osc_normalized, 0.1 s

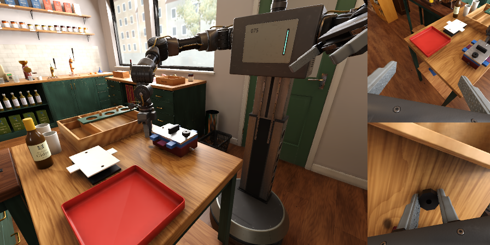R 574 -360 17, 0 0 -100, -84 -54 0, 31. L 532 231 360, 64 -50 -58, -72 -66 -22, 110. Camera 1011 280 382, -68 -62 -38, -67 74 -2

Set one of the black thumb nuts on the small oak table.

[0.000, 0.000, 0.000, 0.000, 0.000, 0.000, 0.17, 0.000, 0.000, 0.000, 0.000, 0.000, 0.000, -1.00]
